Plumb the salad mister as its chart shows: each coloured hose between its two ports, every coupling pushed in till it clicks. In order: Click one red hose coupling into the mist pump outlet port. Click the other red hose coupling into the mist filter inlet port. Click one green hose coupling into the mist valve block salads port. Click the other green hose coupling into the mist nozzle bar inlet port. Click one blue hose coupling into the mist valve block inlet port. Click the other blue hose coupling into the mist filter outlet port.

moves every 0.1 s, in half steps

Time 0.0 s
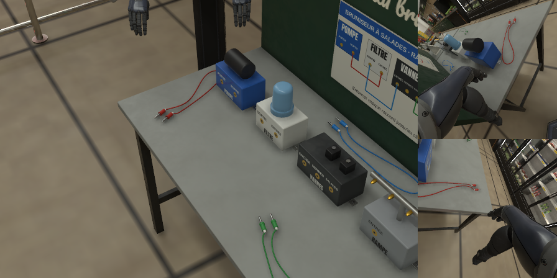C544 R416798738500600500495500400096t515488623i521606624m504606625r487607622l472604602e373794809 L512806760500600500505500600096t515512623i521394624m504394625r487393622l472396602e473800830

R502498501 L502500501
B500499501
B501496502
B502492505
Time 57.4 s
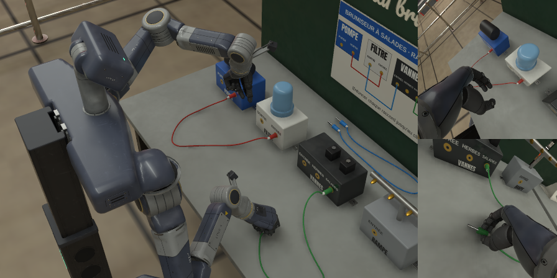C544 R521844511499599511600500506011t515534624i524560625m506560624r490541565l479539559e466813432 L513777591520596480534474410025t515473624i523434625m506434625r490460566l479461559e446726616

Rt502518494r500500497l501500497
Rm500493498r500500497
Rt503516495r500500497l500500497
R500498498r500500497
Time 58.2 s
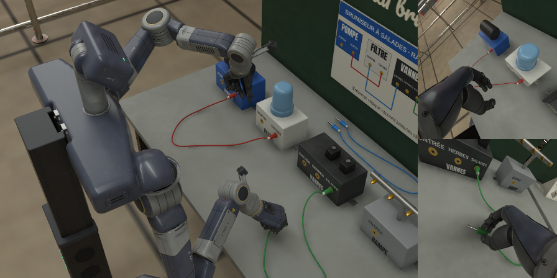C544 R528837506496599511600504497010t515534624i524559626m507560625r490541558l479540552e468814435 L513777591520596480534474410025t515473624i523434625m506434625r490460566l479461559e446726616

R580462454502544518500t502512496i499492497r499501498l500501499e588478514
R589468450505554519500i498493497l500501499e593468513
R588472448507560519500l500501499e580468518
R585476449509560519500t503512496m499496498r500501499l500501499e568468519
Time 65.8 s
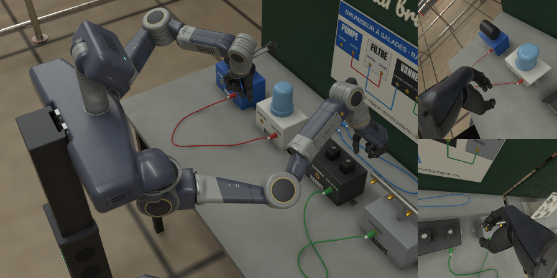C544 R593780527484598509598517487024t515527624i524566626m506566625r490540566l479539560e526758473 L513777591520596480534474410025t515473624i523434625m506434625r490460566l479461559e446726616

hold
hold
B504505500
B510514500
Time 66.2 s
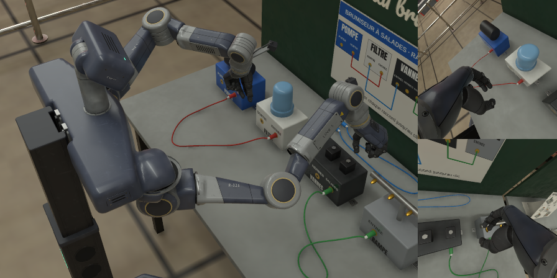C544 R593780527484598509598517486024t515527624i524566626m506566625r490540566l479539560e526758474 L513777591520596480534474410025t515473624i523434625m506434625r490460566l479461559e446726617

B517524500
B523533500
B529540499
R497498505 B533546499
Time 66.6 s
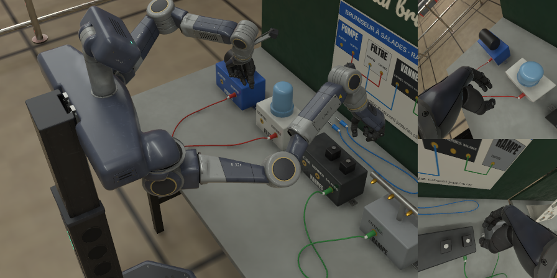C544 R596780547484598509598517486024t515527624i524566626m506566625r490540566l479539560e528758491 L516777611520596480534474410025t515473624i523434625m506434625r490460566l479461559e448726634

B535550500
B537552500
B537551499
B535549499
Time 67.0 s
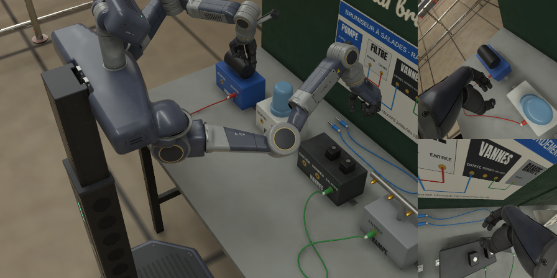C544 R599780574484598509598517486024t515527624i524566626m506566625r490540566l479539560e531758517 L519777639520596479534474410025t515473624i523434625m506434625r490460566l479461559e452726661

B532545500
B528539500
B523532500
B517524500
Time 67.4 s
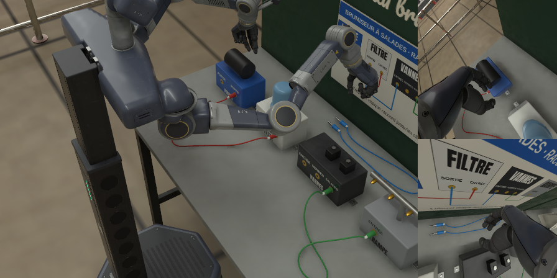C544 R602780595484598508598517486024t515527624i524566626m506566625r490540566l479539560e534758539 L522778659520596479534473410025t515473624i523434625m506434625r490460566l479461559e455726682

B510514500
hold
hold
hold
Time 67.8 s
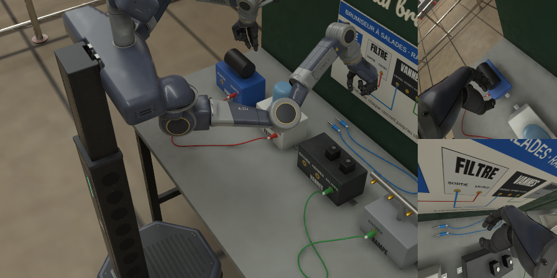C544 R602780596484598509598517486024t515527624i524566626m506566625r490540566l479539560e535758543 L522777661520596480534474410025t515473624i523434625m506434625r490460566l479461559e455726687

hold
hold
hold
hold
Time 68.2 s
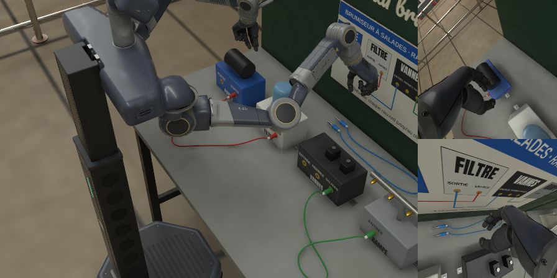C544 R602780597484598509598517486024t515527624i524566626m506566625r490540566l479539560e535758543 L522778661520596479534474410025t515473624i523434625m506434625r490460566l479461559e455726687

hold
hold
hold
R495518514500492498500
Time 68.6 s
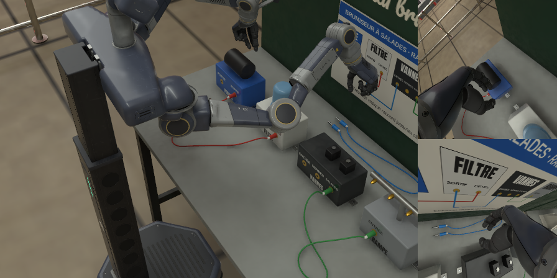C544 R602780596484598509598517486024t515527624i524566626m506566625r490540566l479539560e535758543 L522777661520596480534474410025t515473624i523434625m506434625r490460566l479461559e455726687

R493542530501482496500
R491570547502468491500
R487590559504456489500
R486602563505448488500
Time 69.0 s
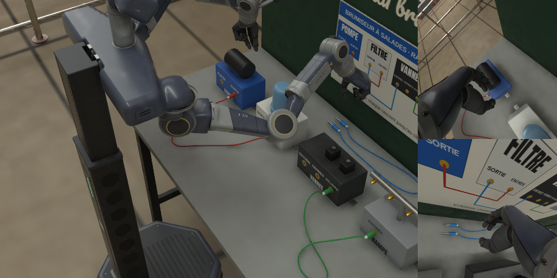C544 R600797608489599507598510514024t515527624i524566626m506566625r490540566l479539560e533768543 L522777661520596480534474410025t515473624i523434625m506434625r490460566l479461559e455726687

R488604560507446488500e481560498
R488606554507448488500
R490600545508454490500
R491580531506466492500
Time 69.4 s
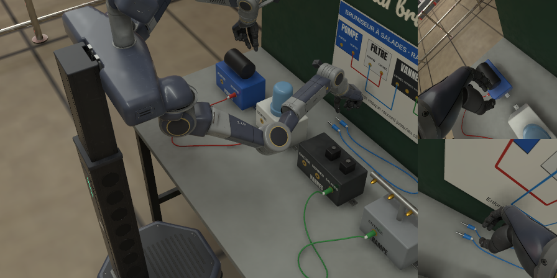C544 R599818618493599508589503546024t515527624i524566626m507566625r490540566l479539560e528781544 L522777661520596480534474410025t515473624i523434625m506434625r490460566l479461559e455726687

R495552514505480495500
R497526503
hold
hold
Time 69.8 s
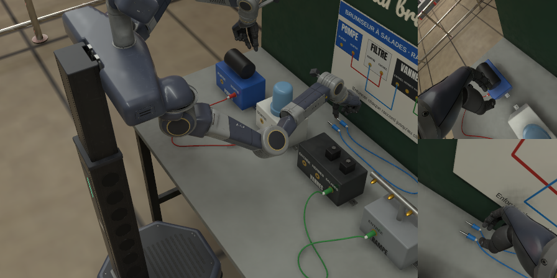C544 R598825620494599509584500554024t515527624i524566626m506566625r490540566l479539560e526784544 L522777661520596480534474410025t515473624i523434625m506434625r490460566l479461559e455726687

hold
R496516499
R494538499
R492556500
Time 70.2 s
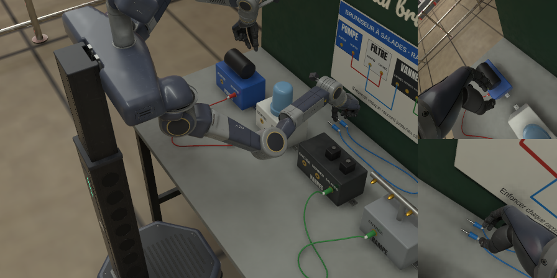C544 R598831620494599509584500554024t515527624i524566626m507566625r490540566l479539560e525786544 L522777661520596480534474410025t515473624i523434625m506434625r490460566l479461559e455726687

R490564502
R491558504
R493546504e495506512
R496530501e498500509
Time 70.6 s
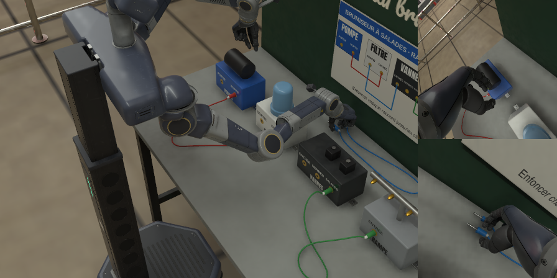C544 R597843621494599509584500554024t515527624i524566626m507566625r490540566l479539560e523790546 L522777661520596480534474410025t515473624i523434625m506434625r490460566l479461559e455726687

R496520501e500500508
hold
hold
hold
R498500500t500504500i500495500m500497501
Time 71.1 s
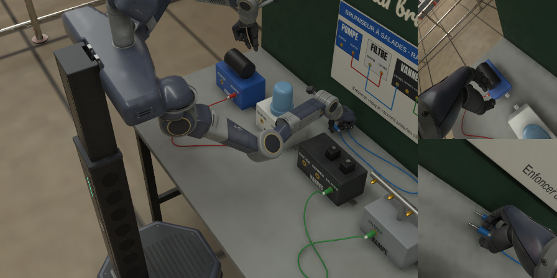C544 R597844621495599510584499554023t515527624i524566626m506565625r490540566l479539560e523790546 L522777661520596480534474410025t515473624i523434625m506434625r490460566l479461559e455726687

R500500502t500505500i500494500m500496501
Ri500494500m500496501
R498500499t499505500i500494500m500495500
Rt499505500i500494500m500495500
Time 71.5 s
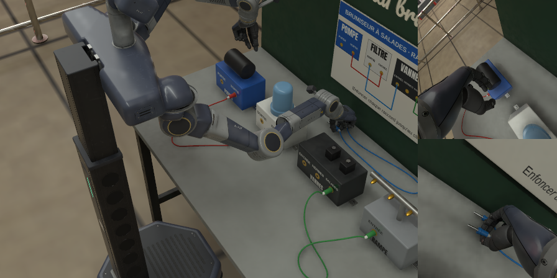C544 R597844622495599510584499554013t515532625i524559626m506560625r490540566l479539560e523790547 L522777661520596480534474410025t515473624i523434625m506434625r490460566l479461559e455726687

Rt499500500i500499500m500495500
Rt501505498i499496498m500499499
Rt501512496i499494497m500496497r500501498l500500498
Rt502519494i498491497m499494497r500500497
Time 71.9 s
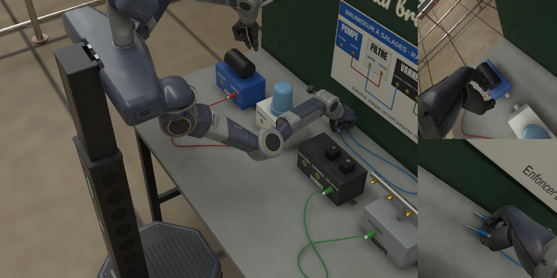C544 R597844622494599509584500554011t515532624i524558625m507559625r490540565l479540559e523790547 L522777661520596480534474410025t515473624i523434625m506434625r490460566l479461559e455726687

Rt502519494i498491497m499493497l501500497
Rr500500497
Ri498490497r500500497l501500498
R498496499t502516495i499491497r500500497l500500498
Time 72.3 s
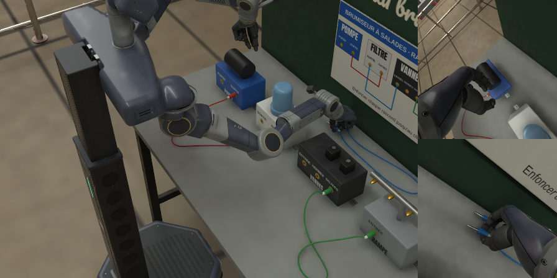C544 R597844622494599510584500554010t515533624i524558626m506559625r490540562l479540556e523790547 L522777661520596480534474410025t515473624i523434625m506434625r490460566l479461559e455726687

R498478499t502517494i498490496r500500497l500500498
R498456499t502515495i498491497m500494497l500500498
R496430499t502512496i498493498m500495498r500501497l500501498
R491412496l500501498
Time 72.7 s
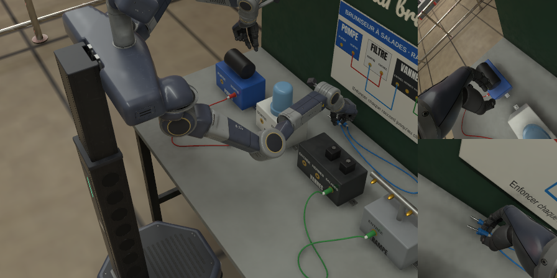C544 R597833621494599510584500554010t515533624i524558626m506559625r491540558l479540553e524788545 L522777661520596480534474410025t515473624i523434625m506434625r490460566l479461559e455726687

R480410484t502513496l500501498
R467418473t502515495i499492496m500494497r499501499
R450440461t502517494i499491496m500493497l500501499e496506450
R435464450t502518494r499501499l500501499
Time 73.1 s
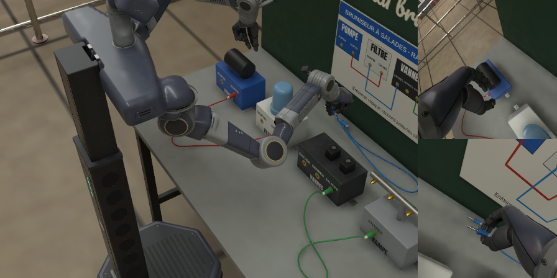C544 R591819616495599510584499554010t515533624i524558625m506559625r490541557l479541552e525788536 L522777661520596480534474410025t515473624i523434625m506434625r490460566l479461559e455726687

R425482444i498491497r500502499
R421492443
R419498445
R420500447499502504500e458534454
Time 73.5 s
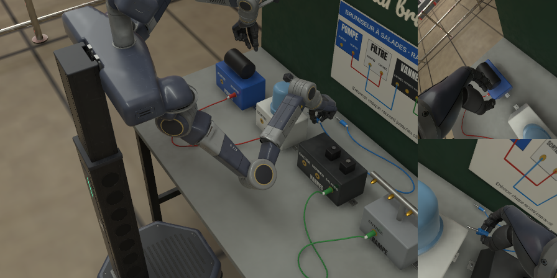C544 R574816603495599510585499553010t514533624i524558625m506559625r490543556l478542551e516797523 L522777661520596480534474410025t515473624i523434625m506434625r490460566l479461559e455726687

R420500449496516509500
R419502451492532516500
R419502453490546525500t505517494m499491496
R419502453490554529500
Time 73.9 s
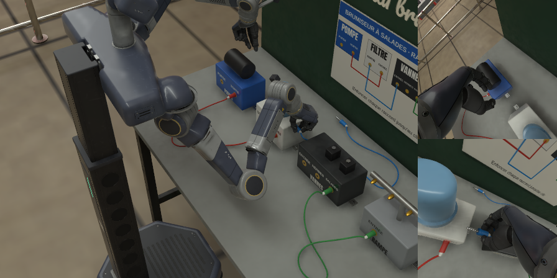C544 R557816592486599508594510533010t513534624i524557625m506559625r490543556l478542551e509803519 L522777661520596480534474410025t515473624i523434625m506434625r490460566l479461559e455726687

R421502455493560530500e490512511
R423500454495562532500e488514511
R423500454500562533500e497498488
R425502454503562532500e516462439
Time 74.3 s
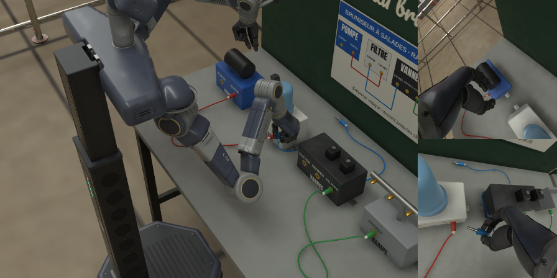C544 R538816582468593519592535484009t514534624i524557625m506559625r490543556l478542551e506805519 L522777661520596479534474410025t515473624i523434625m506434625r490460566l479461559e455726687

R431504444505564532500e511446409
R441504432510564533500e484456407
R465506422515562529500e454474408
R492512414517562527500e434480411
